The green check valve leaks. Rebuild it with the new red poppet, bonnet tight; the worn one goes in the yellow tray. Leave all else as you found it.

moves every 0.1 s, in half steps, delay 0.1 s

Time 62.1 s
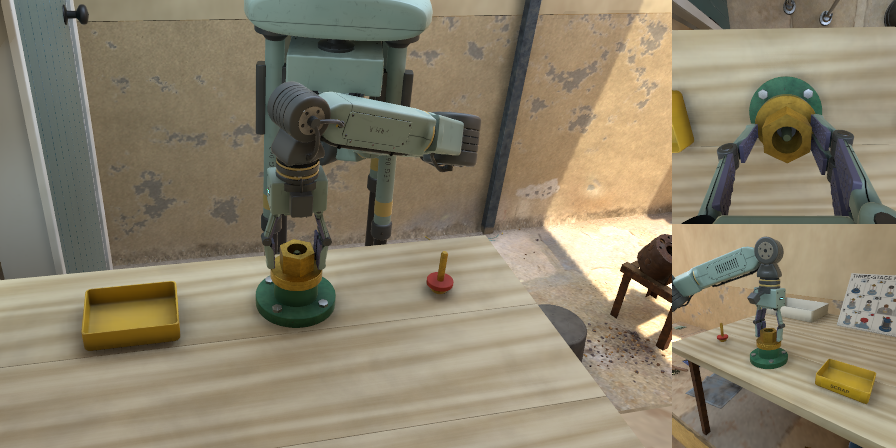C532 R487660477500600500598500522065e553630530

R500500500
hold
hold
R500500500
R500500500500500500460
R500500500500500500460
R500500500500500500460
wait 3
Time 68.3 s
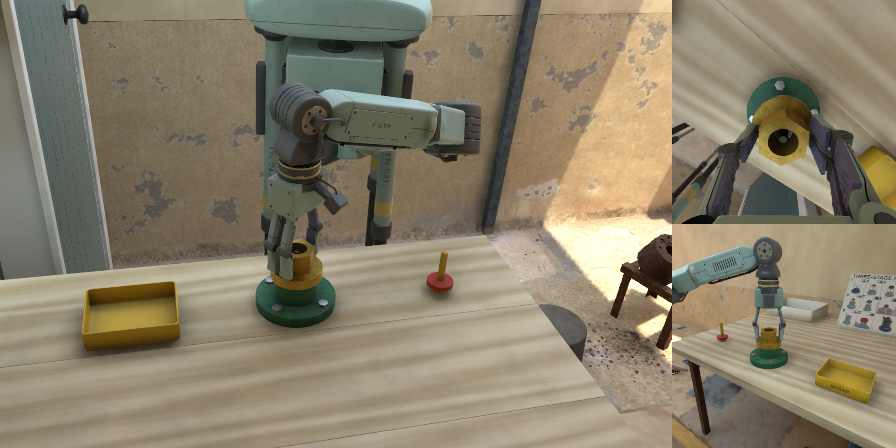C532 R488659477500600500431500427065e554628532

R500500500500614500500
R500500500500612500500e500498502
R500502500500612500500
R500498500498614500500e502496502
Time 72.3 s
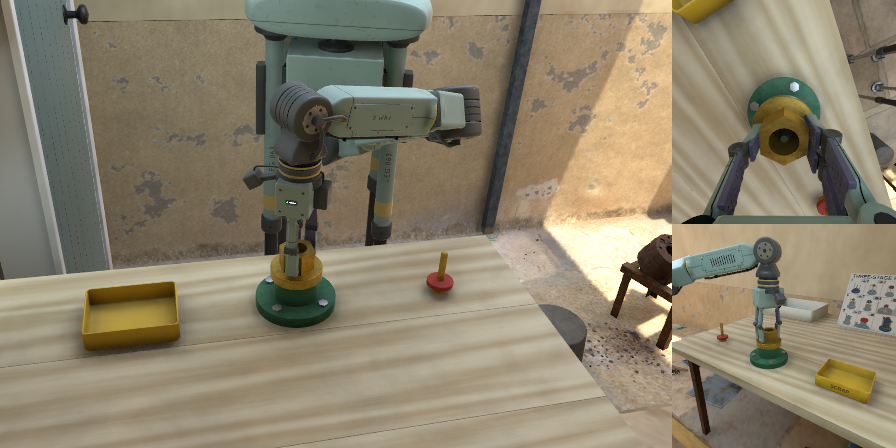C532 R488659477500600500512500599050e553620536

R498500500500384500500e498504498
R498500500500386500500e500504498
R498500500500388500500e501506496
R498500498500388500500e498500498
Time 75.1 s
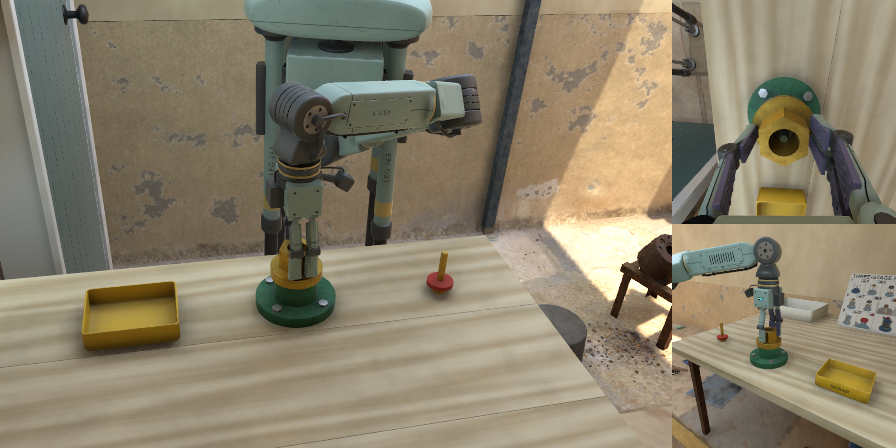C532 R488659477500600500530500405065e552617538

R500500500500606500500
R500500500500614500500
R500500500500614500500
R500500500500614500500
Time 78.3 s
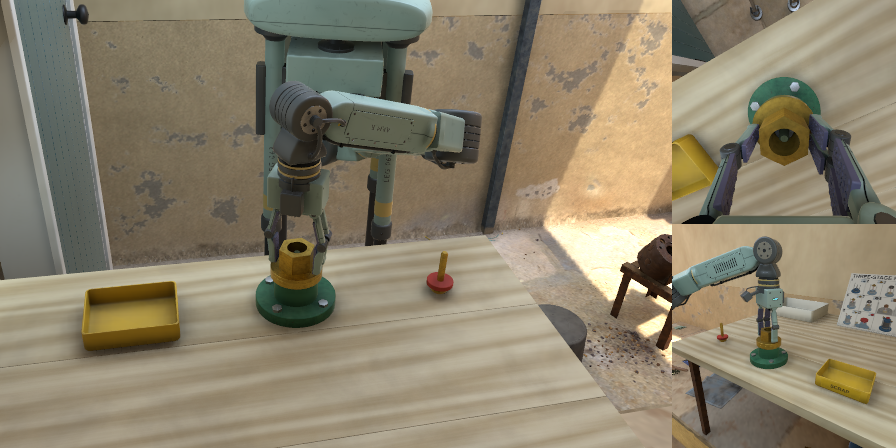C532 R488659477500600500598500479058e553629531

R500500500500500500460
R500500500500500500490
R500500500500496500490
R500500500500464500490
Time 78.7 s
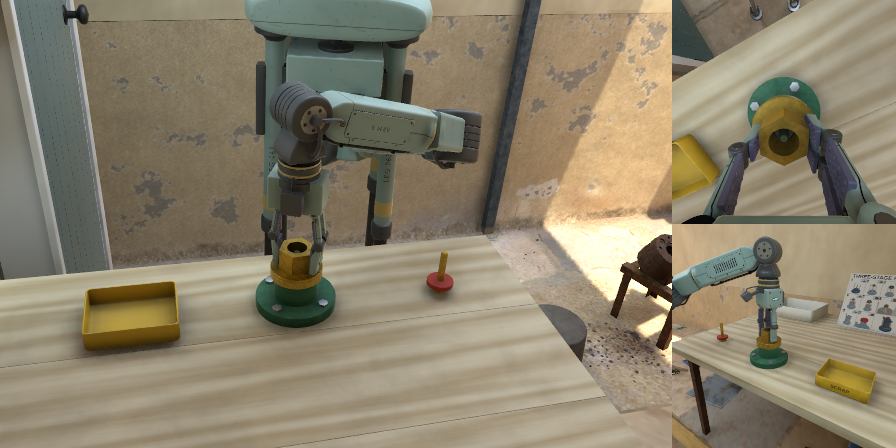C532 R488659477500600500598500479050e553629531

R498500500500422500500
R498500500500394500500e498462520
R498500500500386500500
R498500500500386500500
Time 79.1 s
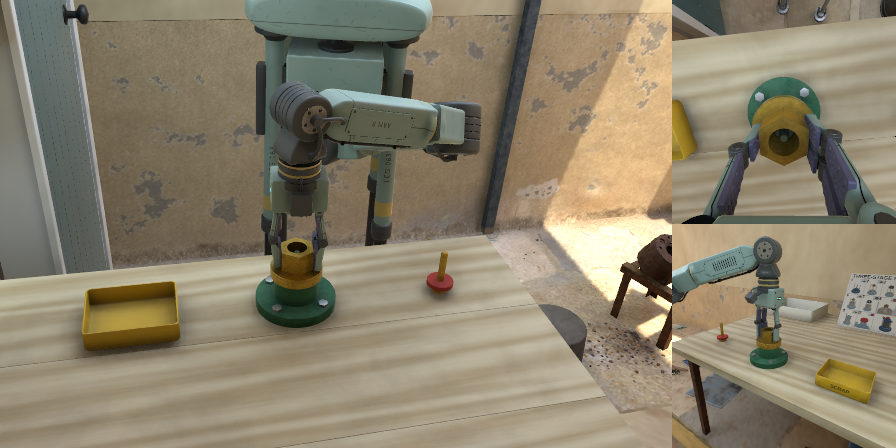C532 R488659477500600500597500524050e553625533

R498500500500388500500e499486508
R498500500500388500500
R498500500500386500500e500502498
R498500500500386500500e498498500
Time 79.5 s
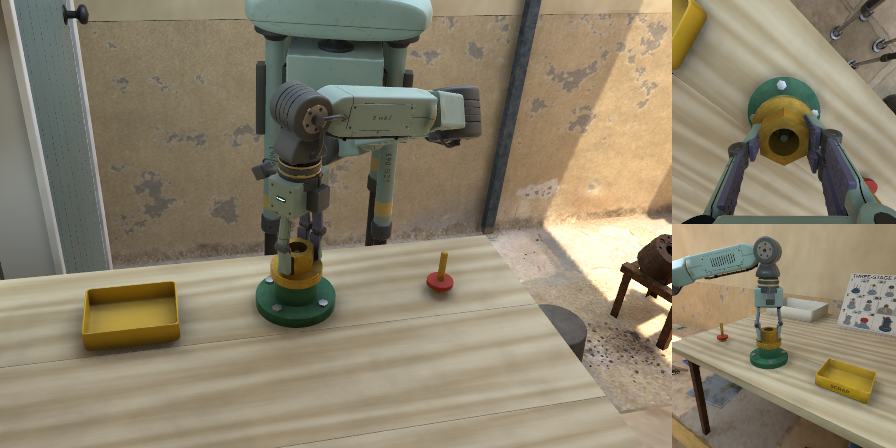C532 R488659477500600500550500587050e553620536

R498500500500386500500e501508496
R498500500500386500500e498496502
R496500499500386500500e498502498
R496500499500386500500e500504498
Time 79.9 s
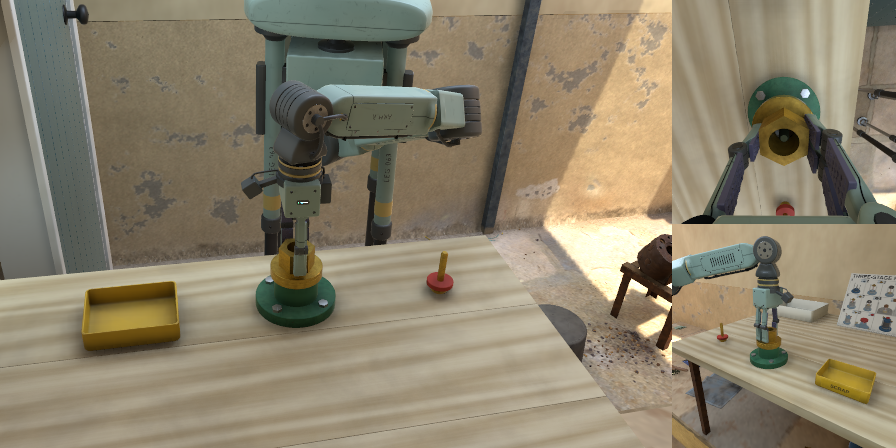C532 R488659477500600500472500596050e553620536

R498500498500386500500e501506496
R498500498500388500500e500502498
R498500498500386500500e500502500
R498500498500386500500e498498500
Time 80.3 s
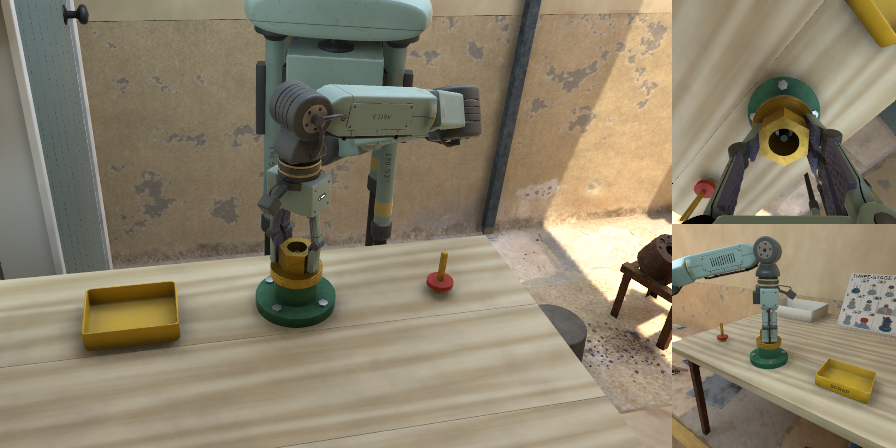C532 R488659477500600500412500547050e553621536

R498500498500386500500e500500500
R498500498500388500500e500498500
R498500498500386500500e500500500
R498500498500386500500e500498502
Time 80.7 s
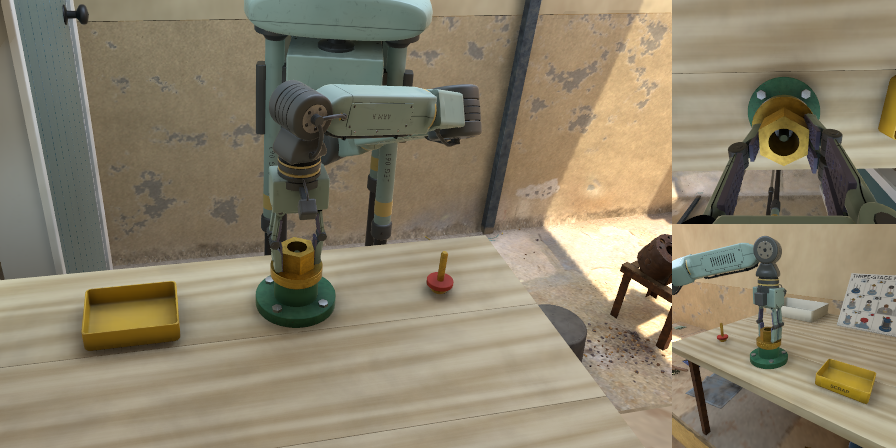C532 R488659477500600500405500468050e553620536

R498500498500386500500e500502500
R500500498500384500500e501508496
R500500498500384500500e500502498
R500500498500386500500
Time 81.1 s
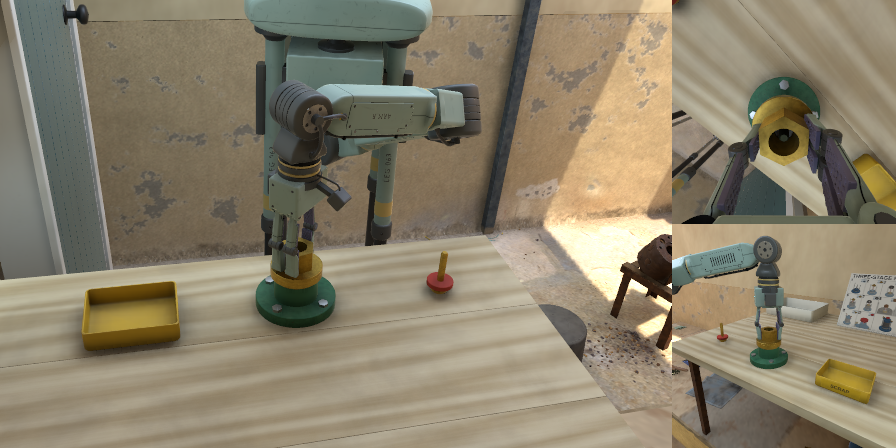C532 R488659477500600500458500409050e553620536

R500500500500390500500
R500500500500424500500
R500500500500466500500
hold
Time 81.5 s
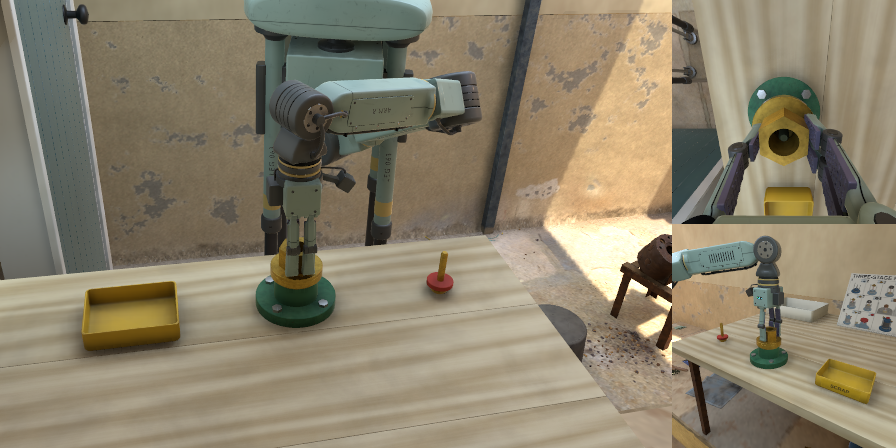C532 R488659477499600500527500404050e552615539

hold
R500500500500500500515
hold
hold
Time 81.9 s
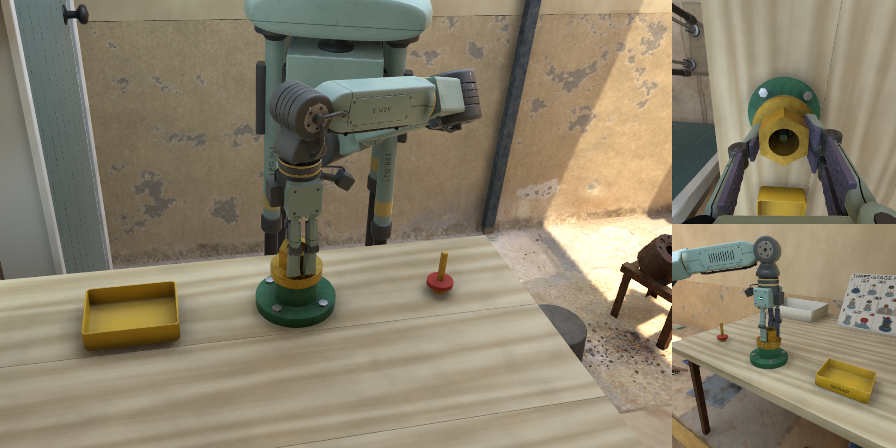C532 R488659477499600500531500405051e552615539

hold
R500500500500502500500
R500500500500534500500
R500500500500576500500e506532481
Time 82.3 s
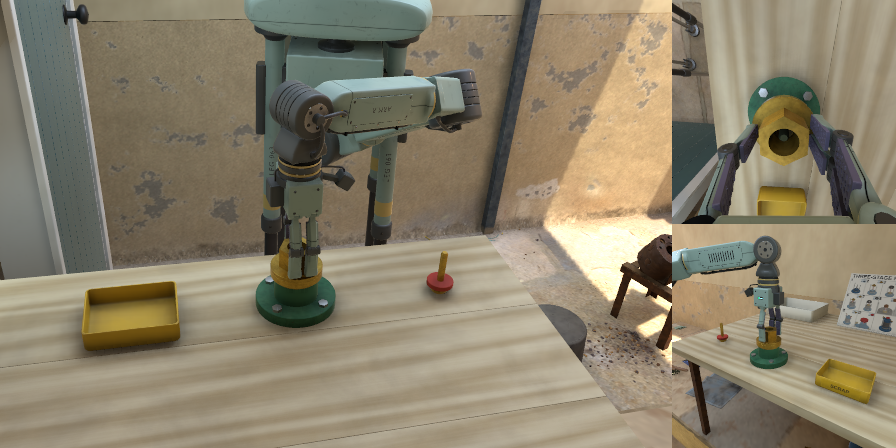C532 R488659477499600500530500405065e552615539

R500502500500600500500
R500502500500606500500
R500500500498608500500
R500500500498608500500
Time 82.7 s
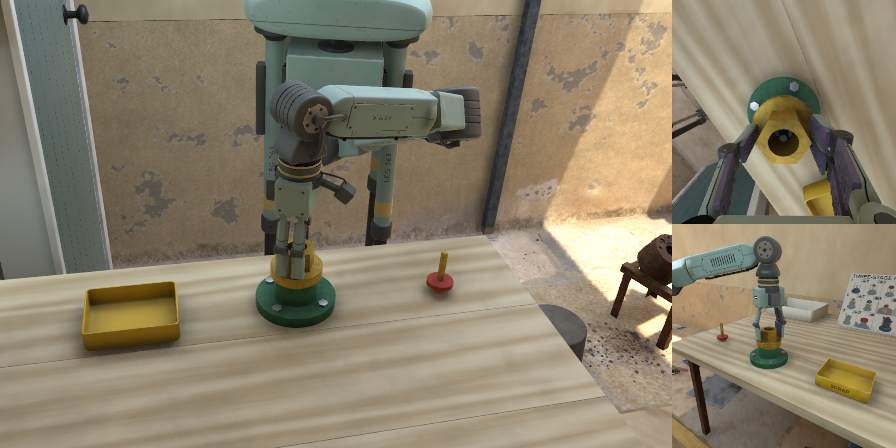C532 R488659477499600500469500405065e553622535

R500500500500608498500
R498500500500606498500
R500500500500606500500e497512491
R500500500500606500500
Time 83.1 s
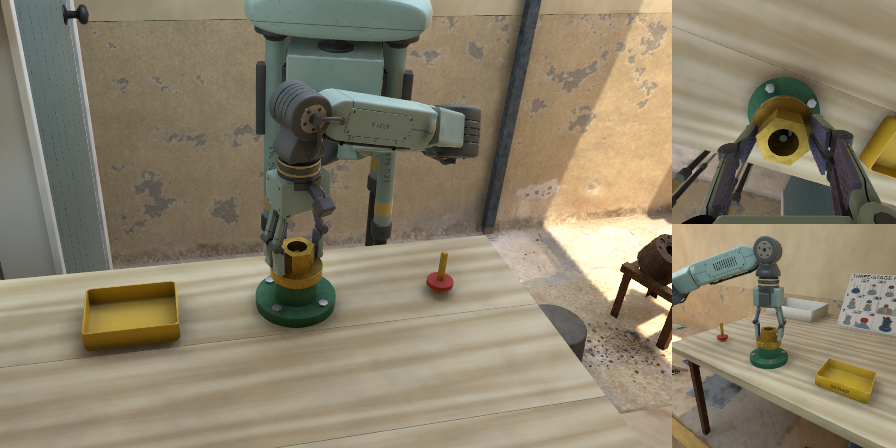C532 R488659477500600500412500453065e553628531

R500500500500608500500e500498502
R498500500500608500500e500496502
R502500500500608500500e502496502
R500500500500608500500e500498500
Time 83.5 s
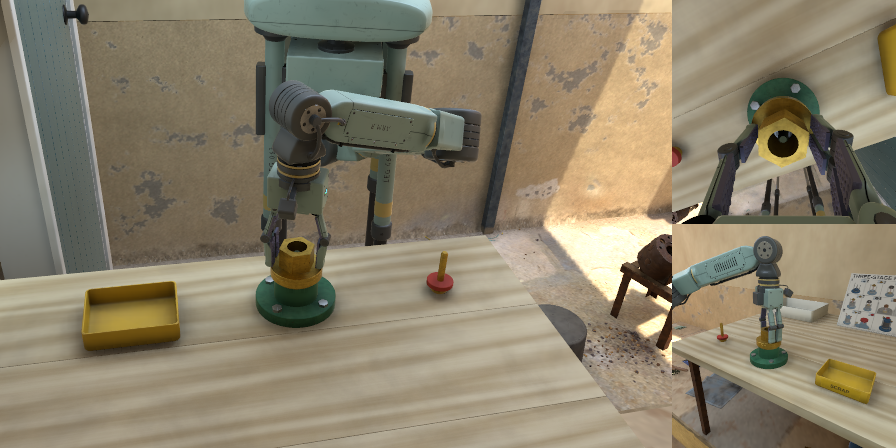C532 R488659477500600500406500535065e553629531

R500502500500608500500
R500500500500610500500e500496502
R500500500500608500500
R500498500500606500500e499492504
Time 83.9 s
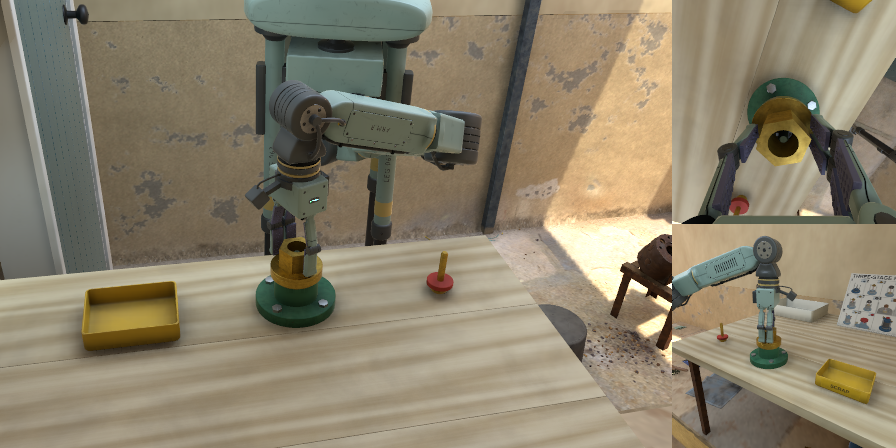C532 R488659477500600500449500586065e553629531

R500500500500606500500e500498502
R500500498500608500500e500498502
R500500500500606500500e500498500
R500500500500604500500
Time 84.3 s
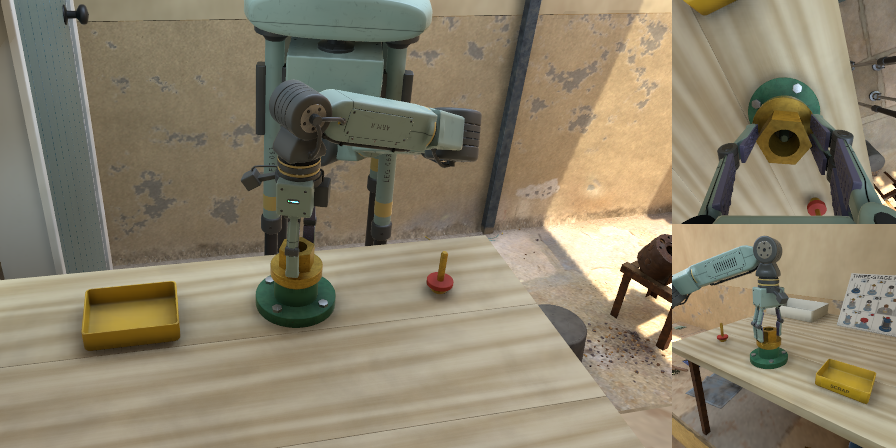C532 R488659477500600500522500598065e553629531

R500500500500574500500
R500502500500532500500
R500500500
hold
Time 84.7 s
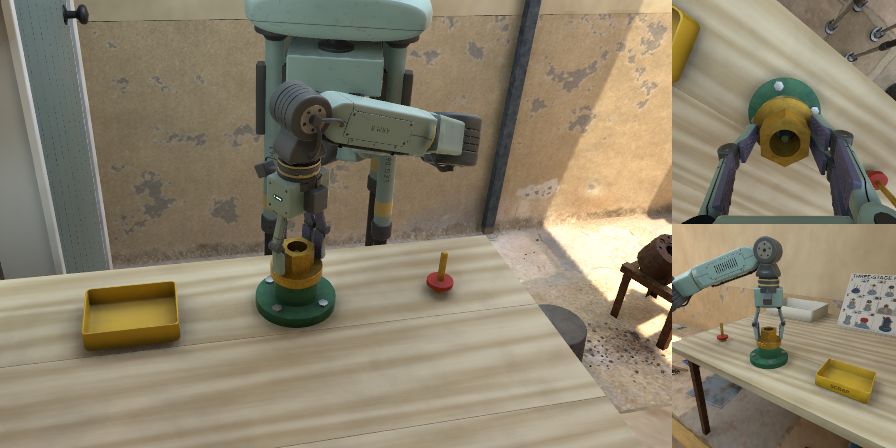C532 R488659477500600500567500574065e553630530

R500500500500500500460
R500500500500500500460
R500500500500500500460
R500500500500498500460
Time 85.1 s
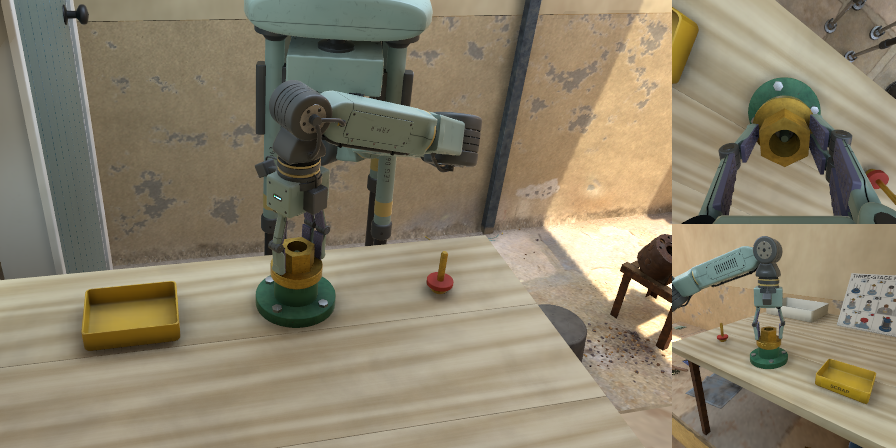C532 R488659477500600500568500574060e553630530

R500500500500500500460
R498500500500500500490
R498500500500498500490
R498500500500466500490
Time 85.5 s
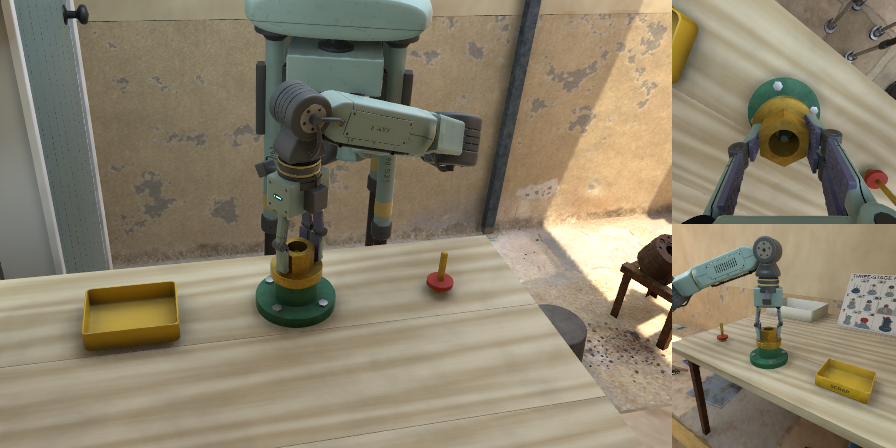C532 R488659477500600500567500574050e553630530

R500500500500424500500
R500500500500398500500
R498500500500392500500
R498498500500394500500
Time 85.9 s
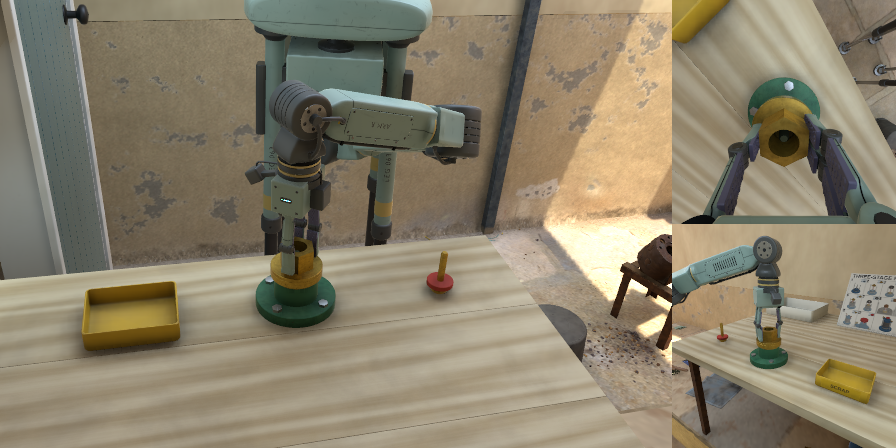C532 R488659477500600500529500596050e553627532

R498498500500392500500
R500498500500392500500e498482510
R500496500500390500500
R498496500500390500500e498496502
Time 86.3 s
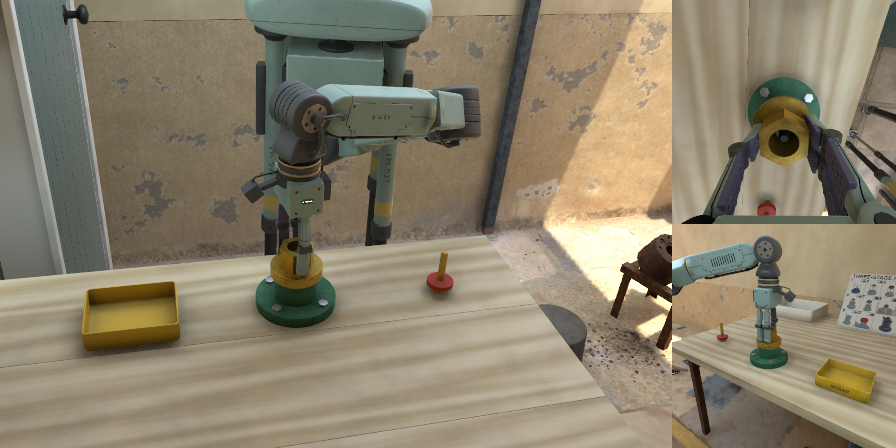C532 R488659477500600500455500590050e553621535

R498496500500390500500e498496502
R498494500500394500500e498504498
R498494500500392500500e498494502
R498492500500390500500e498500498
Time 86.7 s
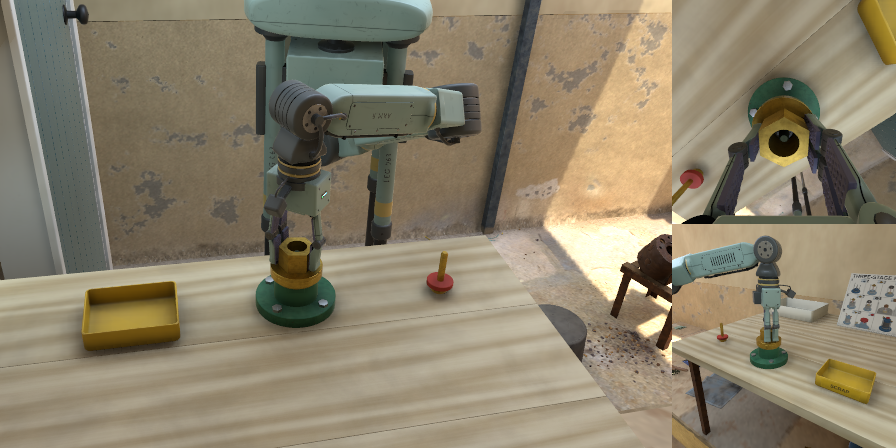C532 R488659477500600500406500533050e553620536

R498492500500392500500e498494502
R498492500500392500500e498502498
R498490500500394500500e498498500
R498490500500390500500e499504496
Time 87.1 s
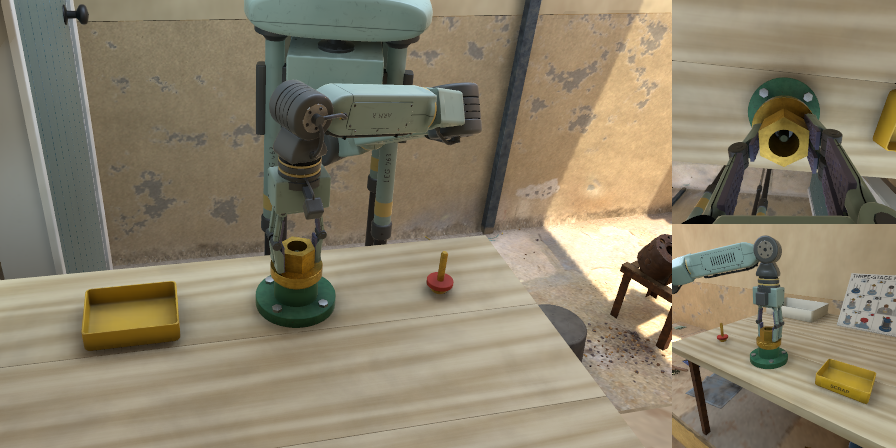C532 R488659477500600500409500458050e553620536

R498488500500390500500e496492501
R498488500500392500500e496496499
R498488500500396500500e494492501
R498488500500426500500e493490503
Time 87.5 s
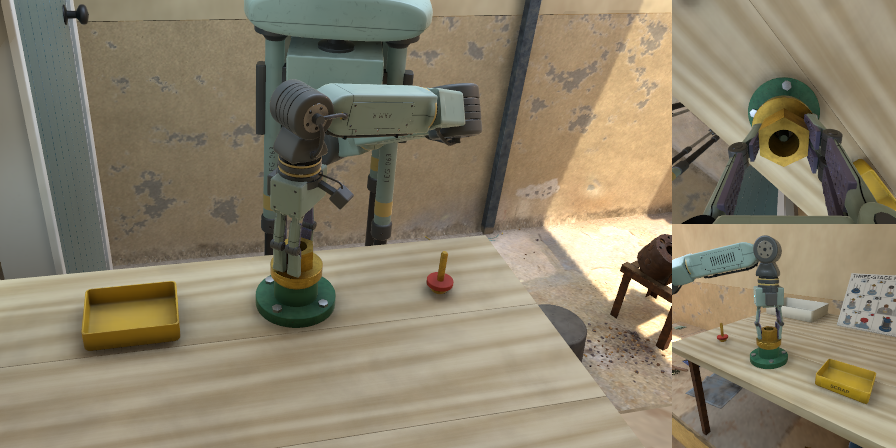C532 R488659477500600500464500407050e553620536

Re495490503
hold
R500494500500500500500
R500492500
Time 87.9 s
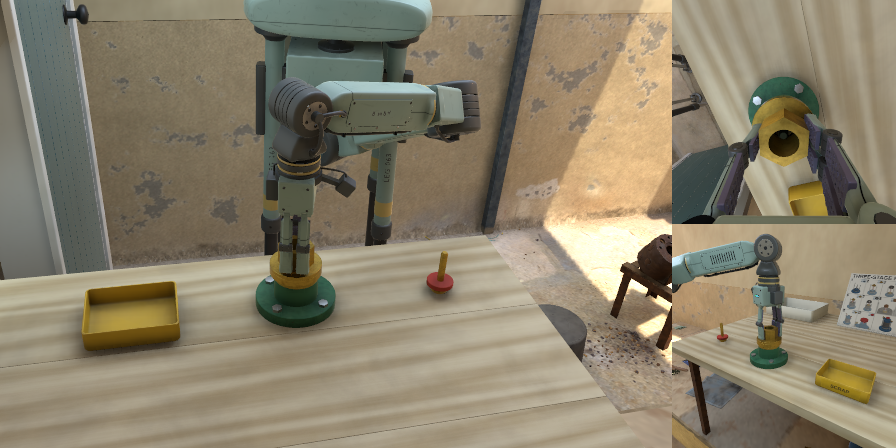C532 R488658477500600500496500400050e552619536

R500478500
R500458502
R500442502
R502434500
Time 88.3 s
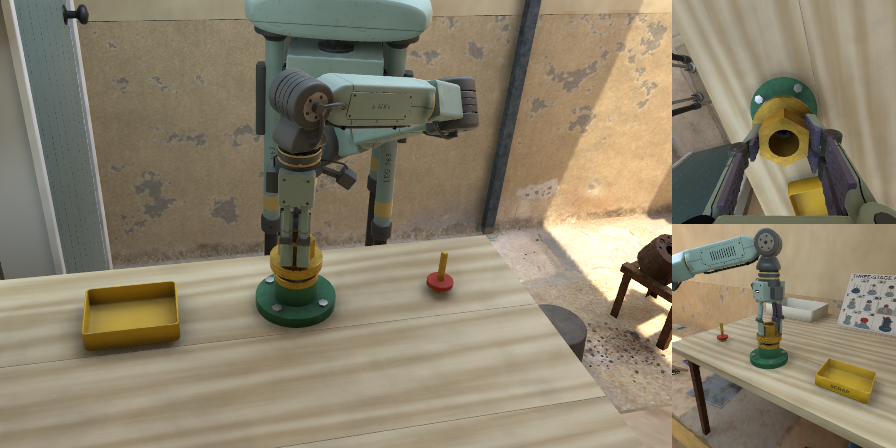C532 R488653477500600501496501400050e551617537

R526442492
R556456482
R584472473498502500500
R595486466
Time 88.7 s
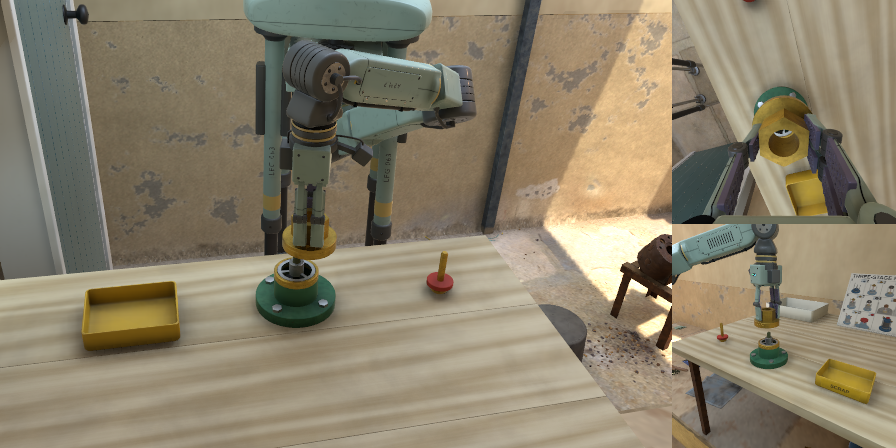C532 R497643474500600500495500400050e551614539

R595508466
R589528469500502500500e532532504
R572554474
R554576481
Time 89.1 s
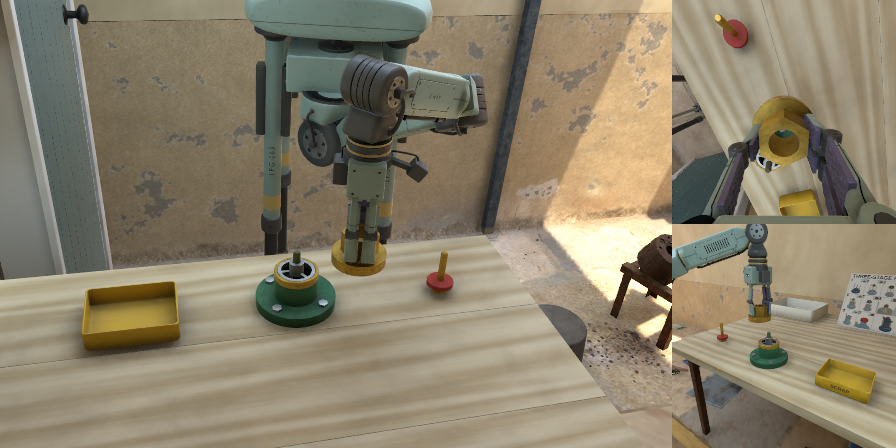C532 R516648467499600500494500400050e558620541

R530588491500502498500
R517588497
R506576499
R502558500
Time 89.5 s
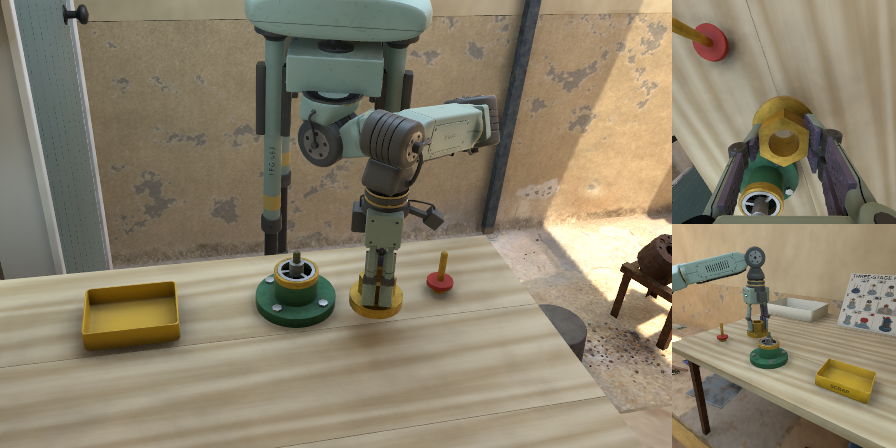C532 R520665466500600500493500400050e563626542

R498538502
R500522500
R500508500
hold
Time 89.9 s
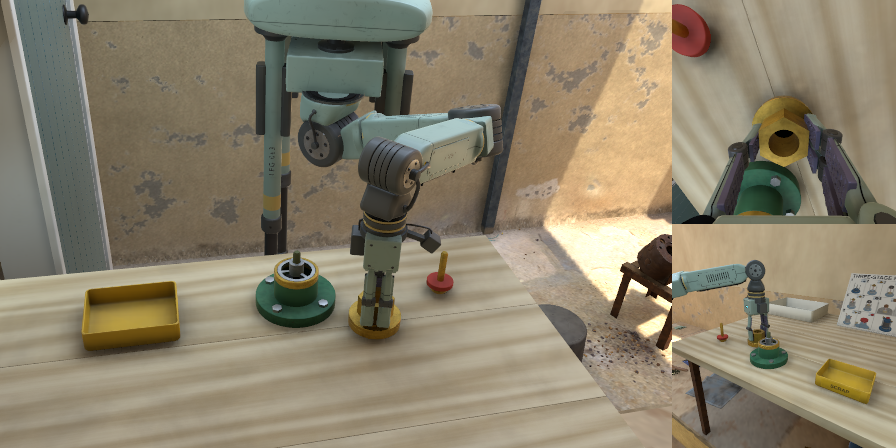C532 R520674466500600500493500400050e565631542

hold
R500500500500500500515
hold
hold
